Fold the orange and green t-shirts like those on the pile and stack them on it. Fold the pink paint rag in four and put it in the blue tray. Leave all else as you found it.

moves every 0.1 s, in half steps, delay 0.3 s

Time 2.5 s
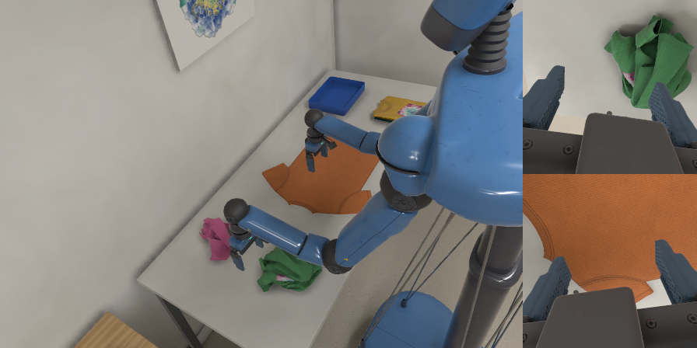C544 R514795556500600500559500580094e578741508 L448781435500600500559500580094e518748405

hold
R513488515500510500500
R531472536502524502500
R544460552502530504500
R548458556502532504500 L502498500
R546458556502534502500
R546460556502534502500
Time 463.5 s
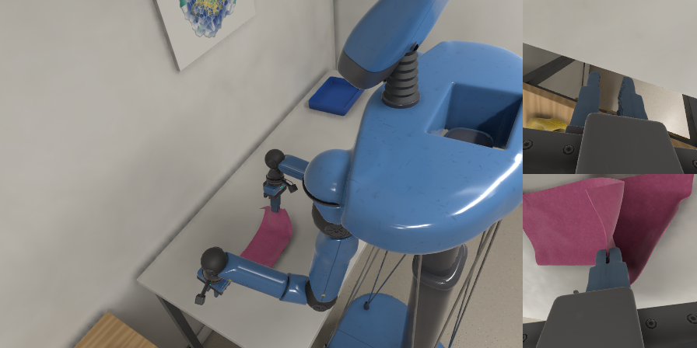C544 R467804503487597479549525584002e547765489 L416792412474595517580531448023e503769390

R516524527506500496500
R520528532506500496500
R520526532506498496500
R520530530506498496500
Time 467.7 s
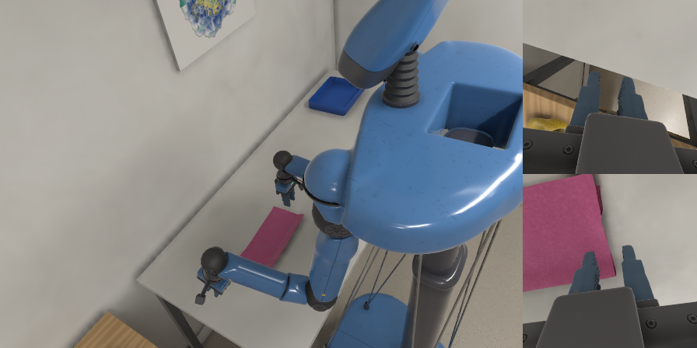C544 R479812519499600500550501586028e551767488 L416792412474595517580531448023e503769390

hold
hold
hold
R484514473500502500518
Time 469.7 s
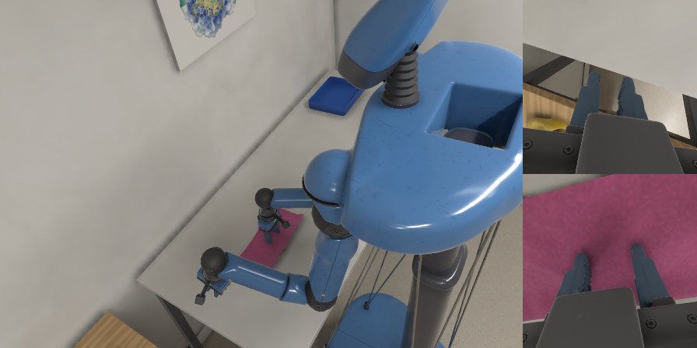C544 R461829490498600501551500586046e541764482 L416792412474595517580531448023e503769390

R500506500500500500490
R500506500500500500490
R502506500500500500490
hold
R502506500500500500490
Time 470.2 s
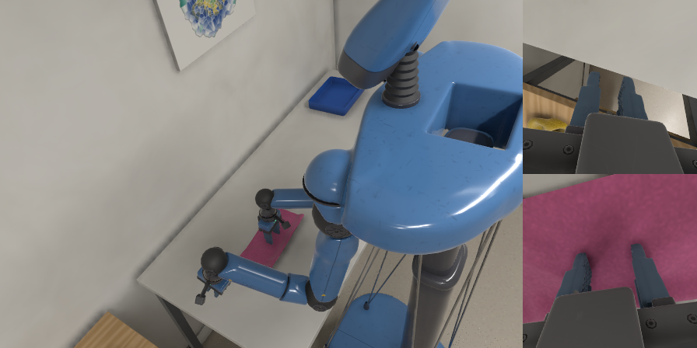C544 R461829490498600501551500586046e541764482 L416792412474595517580531448023e503769390

R502506500500500500490
R502506500500500500490
R502506500500500500490
R502506500500500500490
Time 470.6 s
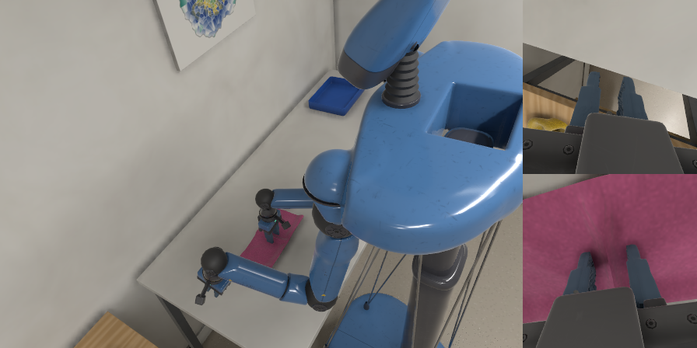C544 R461829490498600501551500586028e541764482 L416792412474595517580531448023e503769390

R502506500500500500490
R502506500500500500491
R502506500500500500492
hold
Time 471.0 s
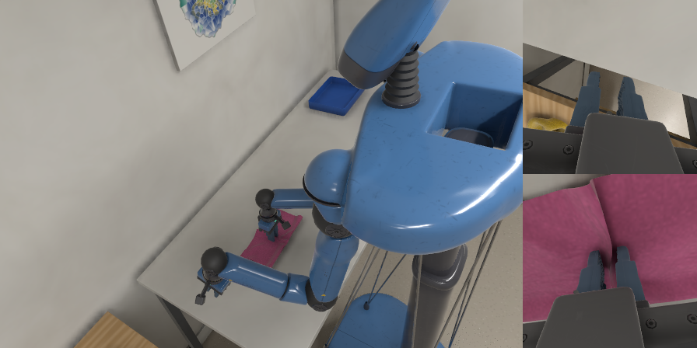C544 R461829490498600501551500586015e541764482 L416792412474595517580531448023e503769390

R502506500500500500495
hold
hold
hold
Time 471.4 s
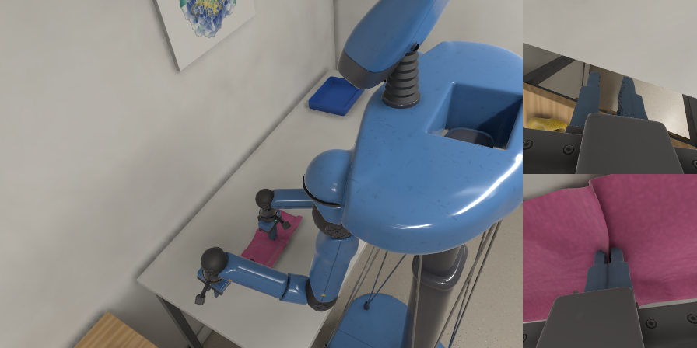C544 R461829490498600501551500586002e541764482 L416792412474595517580531448023e503769390

hold
hold
hold
hold
hold
R502506502
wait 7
R502494502
R502482502
R500474500
R500472500
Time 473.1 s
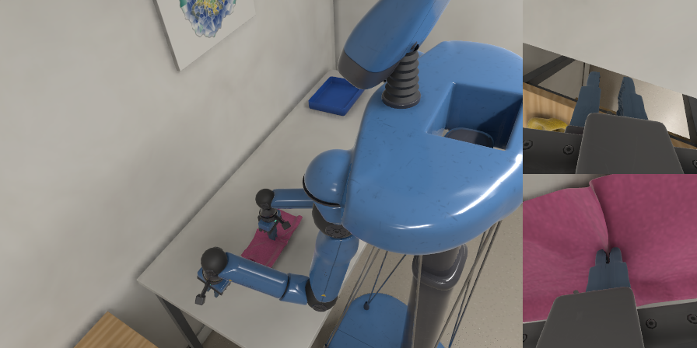C544 R461829490498600501551500586002e541764482 L416792412474595517580531448023e503769390

R502472500
R502472500
R500472500
R500472500500500502500
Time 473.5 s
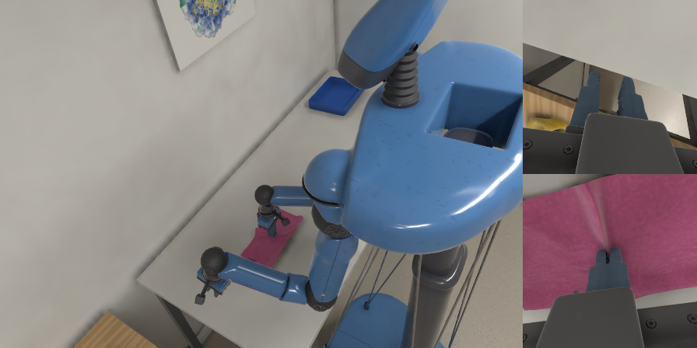C544 R461823490498600501551500586002e542764482 L416792412474595517580531448023e503769390

R500474500
R500476500
R500484500502500500500
hold
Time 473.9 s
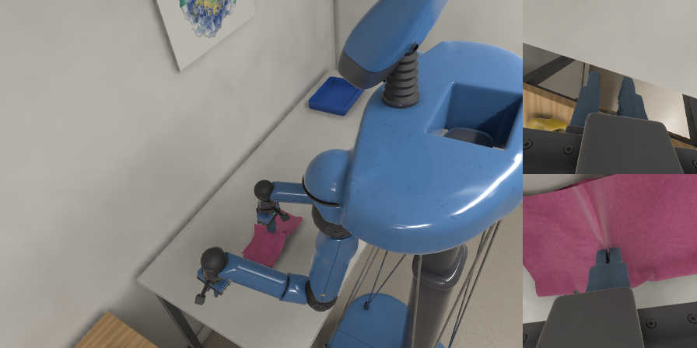C544 R461817490497600501551501586002e542764482 L416792412474595517580531448023e503769390

hold
R500500500
R500502500
R500512500
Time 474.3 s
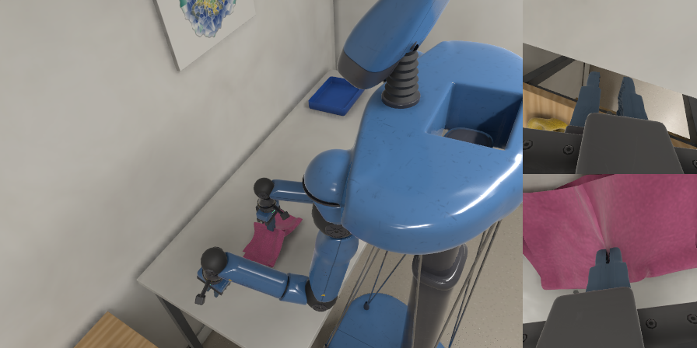C544 R461815490497600502551500586002e542764482 L416792412474595517580531448023e503769390

R500524500498500500500
R500532500
R500532500
R500530500500500498500
R500530500
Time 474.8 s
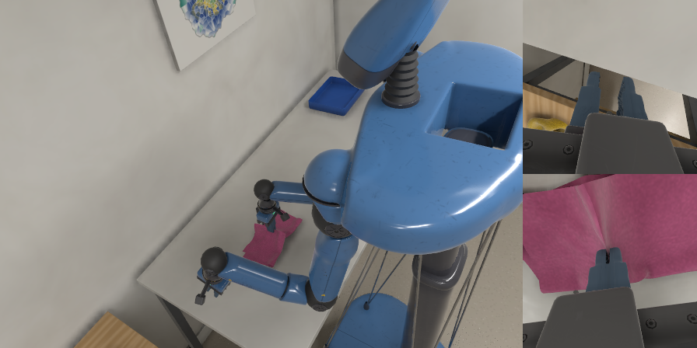C544 R461819490497600501551501586002e542764482 L416792412474595517580531448023e503769390

R500530500
R500528500
R502518500
hold
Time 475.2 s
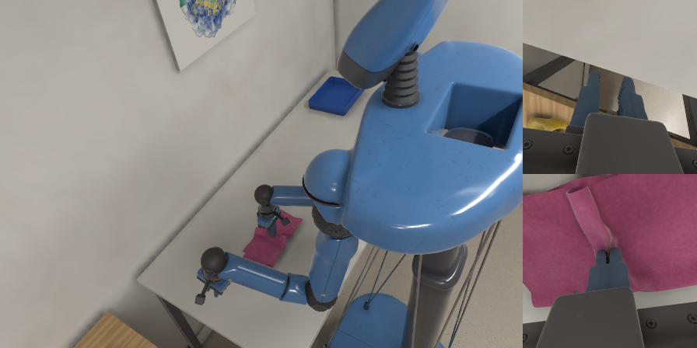C544 R461826490498600501551500586002e541764482 L416792412474595517580531448023e503769390

hold
hold
R500502498
R500504500
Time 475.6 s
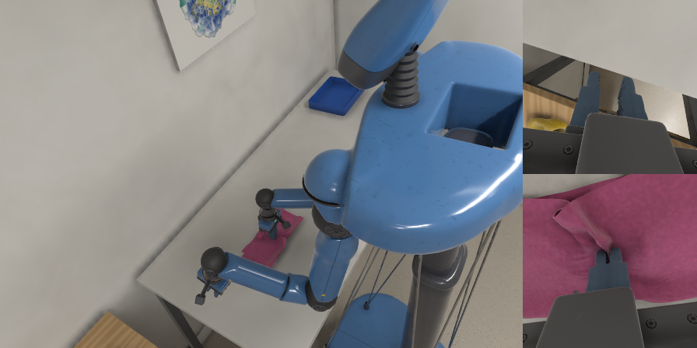C544 R461829490498600501551500586002e541764482 L416792412474595517580531448023e503769390

hold
R500502500
hold
hold
R500502500498500500540
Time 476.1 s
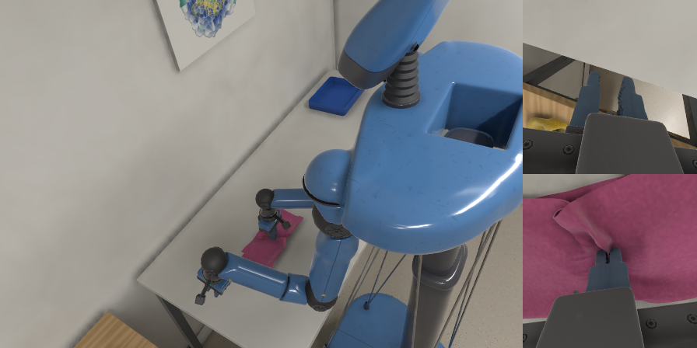C544 R461829490498600501551500586002e541764482 L416792412474595517580531448023e503769390

R500502500498500500540
R500502500500500500540
R500502500500500500540
R500502500500500500540
R500502500500500500531
hold
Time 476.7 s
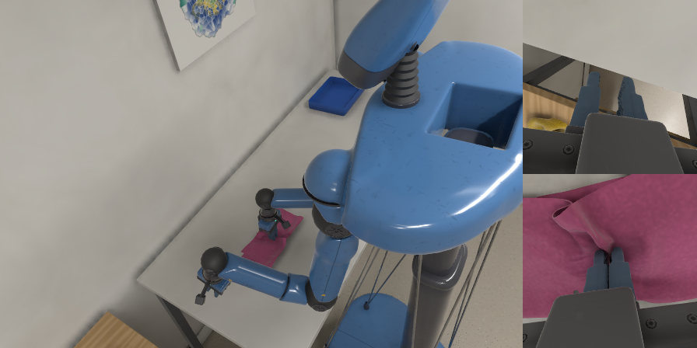C544 R461829490498600501551500586020e541764482 L416792412474595517580531448023e503769390

hold
hold
hold
hold
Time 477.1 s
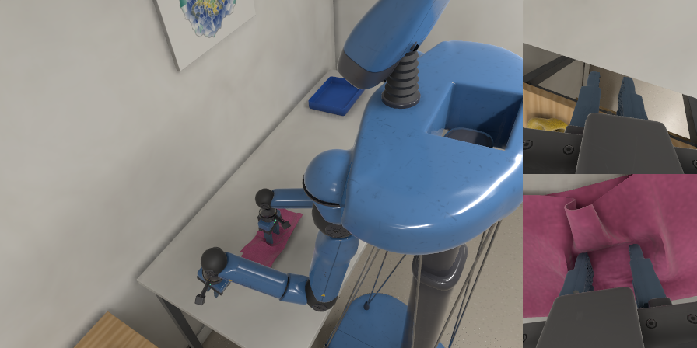C544 R461829490498600501551500586046e541764482 L416792412474595517580531448023e503769390

hold
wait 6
R502486500
R502470502
R504460506
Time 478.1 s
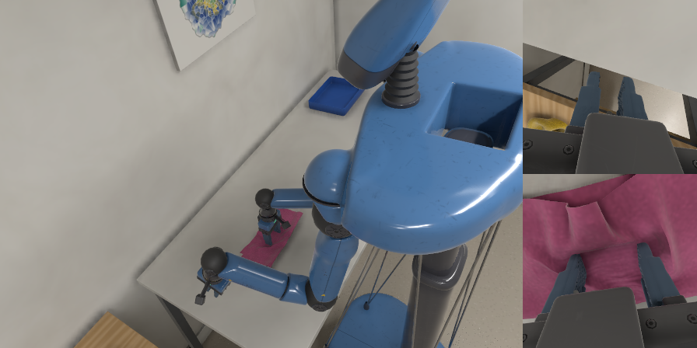C544 R461829490498600501551500586058e541764482 L416792412474595517580531448023e503769390

R509458513
R516456525
R521452538
R525452542
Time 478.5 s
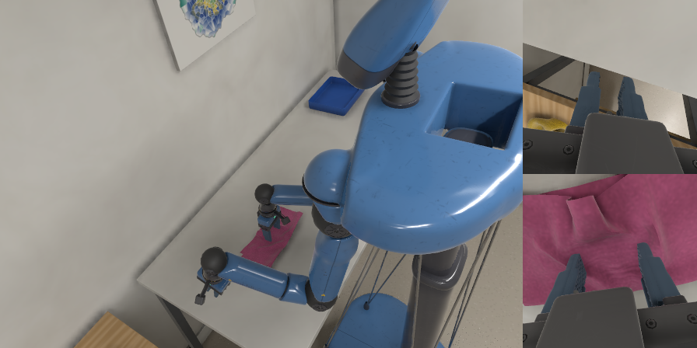C544 R462822491498600500551501586058e542764482 L416792412474595517580531448023e503769390

R523456538
R514474523
R505492508
hold
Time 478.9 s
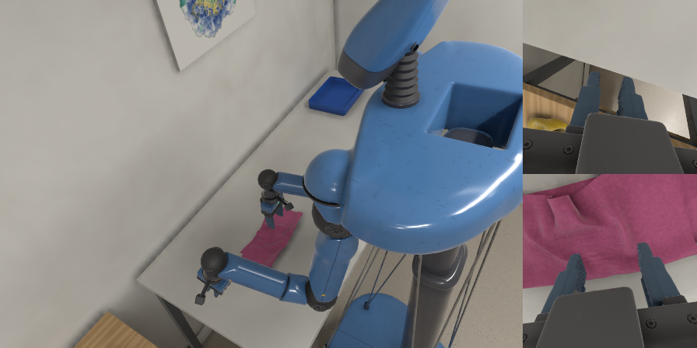C544 R467811500498600500551501586058e545765484 L416792412474595517580531448023e503769390

hold
hold
R495502510500500500460 L512512533498500496500
R490504521500498500500 L523526568495500492500
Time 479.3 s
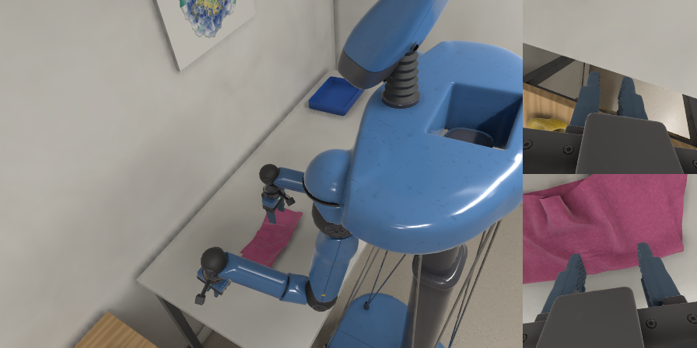C544 R467810501498600500551501586058e546765485 L416792412474595517580531448023e503769390

R488506525 L528532580495500492500
R490508525500498498500 L528532580494500494500
R488508523500496500500 L528532578495500492500
R490506523500496500500 L526530576497500492500
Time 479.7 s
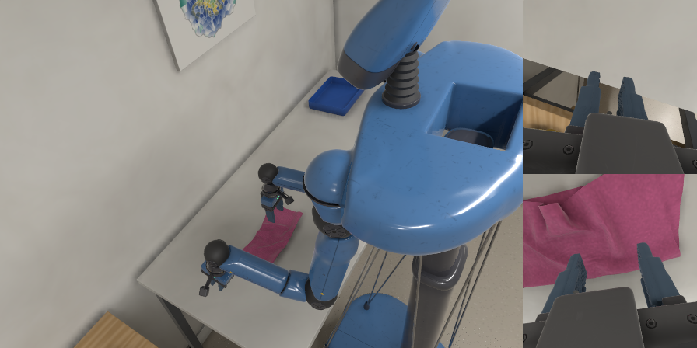C544 R466811504499600500550500586043e544764486 L420797424478597514581526447023e503769393

R490506523 L526530576497500492500
R488506523500498500500 L526530578497500492500
R490508523500496500500 L528530578495500492500
R490506523500496500500 L528530578495500492500
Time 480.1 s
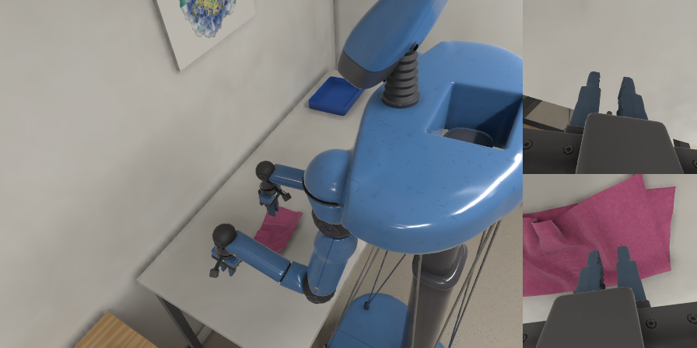C544 R463813510499600500549500587018e540763488 L426804441484598510582519447023e501769397

R488506523 L526530578497500492500
R490508521500498500500 L524530574497500492500
R493516517500498498500 L520532560497500492500
R493526512 L515536543497500492500
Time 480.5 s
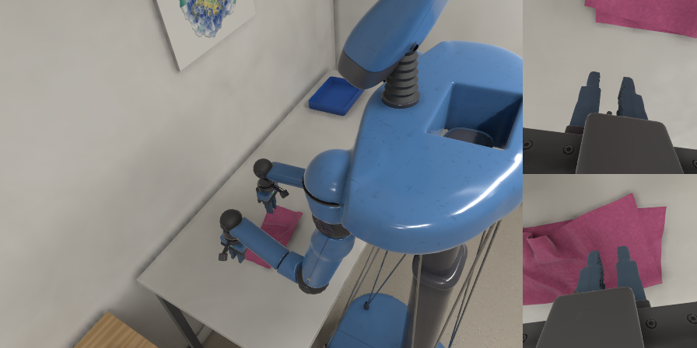C544 R461815515499600500546500589018e537761491 L432811459491599506583511446023e497767405

R495534508 L511538535497500492500
R497534508 L510538531494500494500
R498530506 L508534525496500496500
R500526504 L507530517498502496500
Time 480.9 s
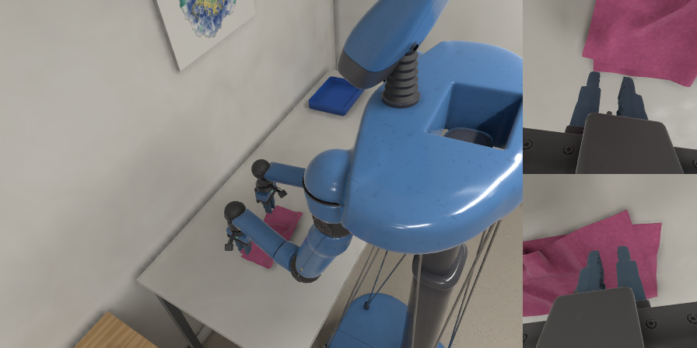C544 R459820518500600500546500589018e535760492 L435819470497600502584504446023e493764412

R500522502 L503524508
R500520500 L500520502
R500518498 L500518500
R500516498 L500516500
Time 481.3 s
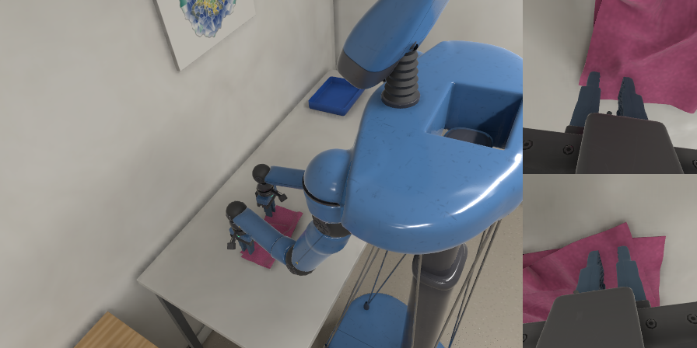C544 R459826519500600500546500589018e534759493 L437826474500600500584500445023e491762416

R502510500 L500508500
hold
hold
R504506504500502500500 L500504496500498498500
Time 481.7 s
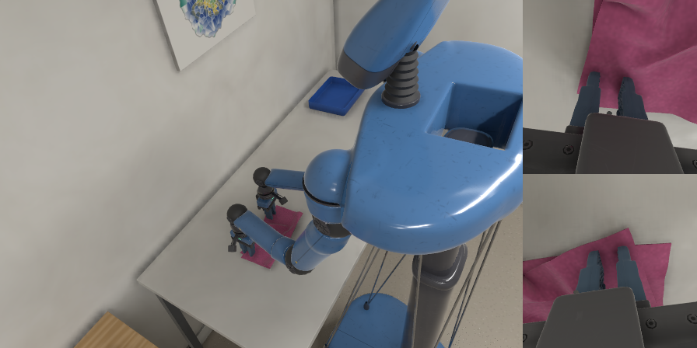C544 R459829519500600500546500589018e534759493 L437829474500600500584500445023e491762416

R508506507500504500500 L498504494500496498500
R511504509498506500500 L499504492
R513504511498506498500 L497504490498496500500
R511506511500506498500 L497504490
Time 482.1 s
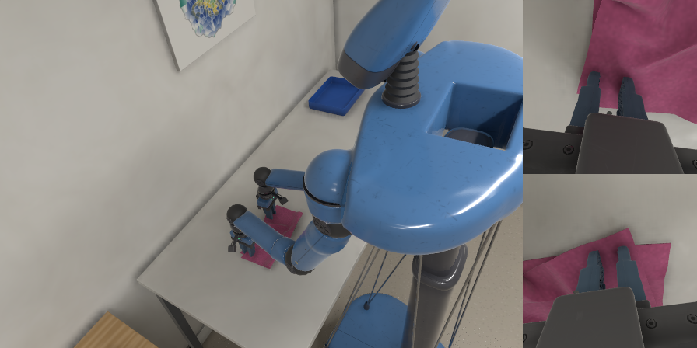C544 R459829520499600500547500588018e534759493 L436829474500600501584500446023e491762416

R511506511500508500500 L497504490498496500500
R511506511500508500500 L497504488
R511506511500506498500 L497504488500498500500
R511506513500506498500 L499504490500496500500
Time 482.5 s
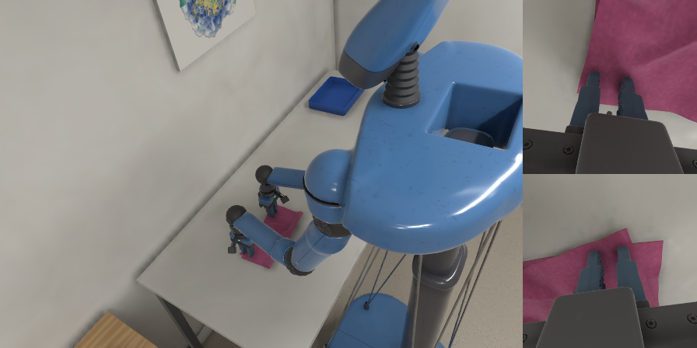C544 R461829522499600499551501586018e536760494 L436829472500600500586500448023e491762415

R513506513500506498500 L499504492
R513506511500506498500 L497506490498498500500
R511506509500506498500 L497506490498496500500
R510506507
